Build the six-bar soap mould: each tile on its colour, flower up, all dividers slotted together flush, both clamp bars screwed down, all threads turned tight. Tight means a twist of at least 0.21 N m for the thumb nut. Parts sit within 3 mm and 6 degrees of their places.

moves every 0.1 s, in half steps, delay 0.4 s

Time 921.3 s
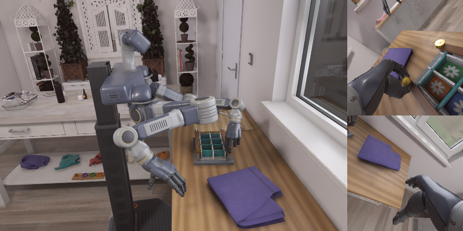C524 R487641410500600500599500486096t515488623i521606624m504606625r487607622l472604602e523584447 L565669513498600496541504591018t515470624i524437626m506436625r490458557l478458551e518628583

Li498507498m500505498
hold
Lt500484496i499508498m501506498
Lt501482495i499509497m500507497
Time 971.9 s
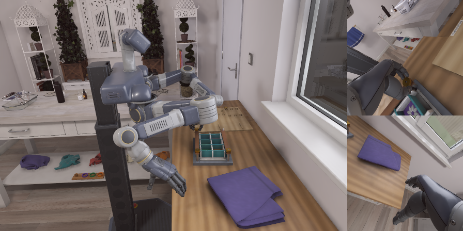C524 R487641410500600500599500486096t515488623i521606624m504606625r487607622l472604602e523584447 L528668576497600502594504466026t515474624i523432625m506434625r490459557l478458551e517593621

L497498503499400499500r500500504e431502579
L497498500499398499500r500500502l500500502e424492571
L499500501499398499500r500500502e421482564
L497500503499398499500
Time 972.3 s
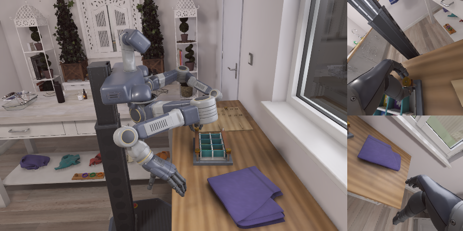C524 R487641410500600500599500486096t515488623i521606624m504606625r487607622l472604602e523584446 L528668576496600499590504543032t516477624i523430625m506430625r490460562l478460556e509595636

L499496501497408500500e432464541
L497498500497446500500
L497500500
hold
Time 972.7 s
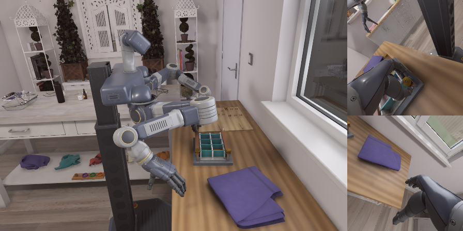C524 R487641411500600500599500486096t515488623i521606624m504606625r487607622l472604602e523584447 L528668576499600496524504597032t515477624i523430625m506430625r490460565l478460559e488592655

hold
hold
hold
hold
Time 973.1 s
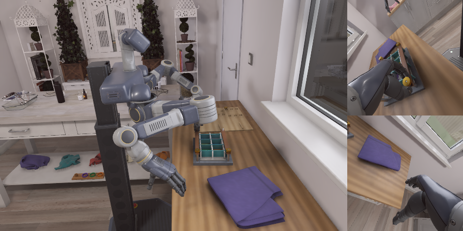C524 R487641411500600500599500486096t515488623i521606624m504606625r487607622l472604602e523584446 L528668576500600495500505600032t515477624i523430625m506430625r490460566l478460559e484588657

L497500503
hold
hold
hold
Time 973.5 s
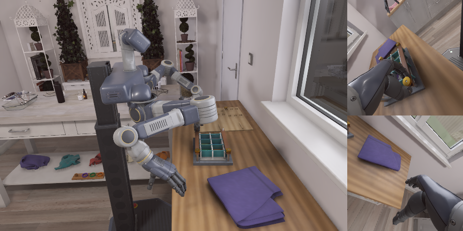C524 R487641411500600500599500486096t515488623i521606624m504606625r487607622l472604602e523584446 L528668576500600495501505600032t515477624i523430625m506430625r490460566l478460559e484588657

L497498500501504501500t500496500i500504500m500505500
L499498499501510501500
L499500499500520500500t500496500
L497500500500532500500t499496500i500504500m500505500
L499500501500550500500i500504500m500499500e539522478
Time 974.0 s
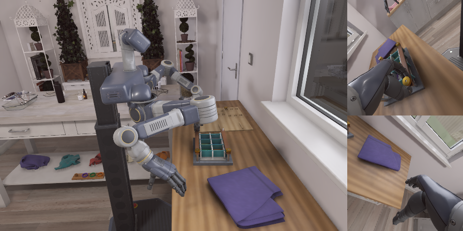C524 R487641411500600500599500486096t515488623i521606624m504606625r487607622l472604602e523584446 L528668576500600495501505600032t515477624i523430625m506430625r490460566l478460559e484589657

L499500501500568500500t500496500i500499500m500499500
L499500501500586500500t500494498i500502499m500505498e570518450
L500500500500598500500t501483494i499508497m500511496r500499498l500500498
L500500497500602500500t502472489i498515496m499516494r500500497e577510424
